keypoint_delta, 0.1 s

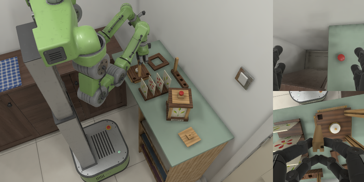R 29 1002 994, 1 100 1, -28 -1 96, 10, tips 18 -13 145, 18 13 145, -18 5 145, -18 -4 145. L 29 1020 1363, 39 82 41, 43 23 -87, 126, tips 18 74 147, 18 -74 147, -18 -74 147, -18 74 147. Base. Camera 1188, -1 80 60, 100 1 0

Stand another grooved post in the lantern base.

R470511499496499511497499490t500536475i500451459m500454457r500546456 L500500500501500500501500500 B500500500
